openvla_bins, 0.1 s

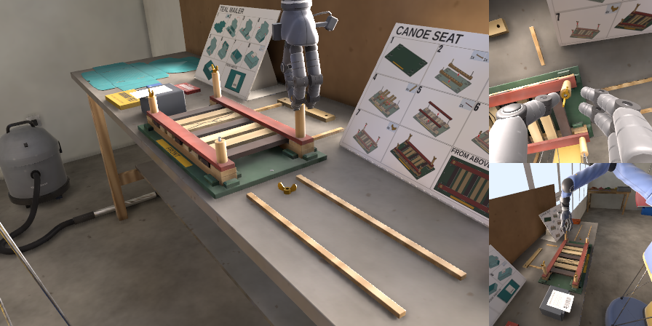R 115 -142 904, 8 90 43, 22 41 -89, 36, tips 0 -31 177, 15 28 178, -15 27 178. Base. Camera 1244, -8 -90 -43

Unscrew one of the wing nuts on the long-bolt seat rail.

124 131 123 129 141 134 60 128 128 128 128 128 128 128 128 128 128 128 128
